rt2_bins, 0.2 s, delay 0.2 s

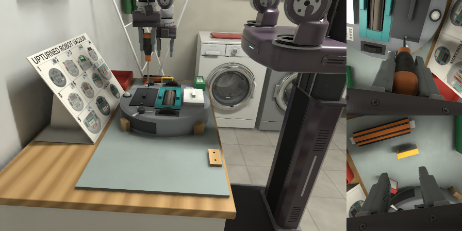R 459 -214 172, 0 0 -100, -100 1 0, 46. L 509 7 244, 0 0 -100, 100 1 0, 30. Base. Camera 386 914 436, 2 -89 -46, -100 -4 3

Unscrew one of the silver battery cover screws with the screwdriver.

0 128 128 128 128 128 128 129 129 128 128 128 129 39 199 128 128 128
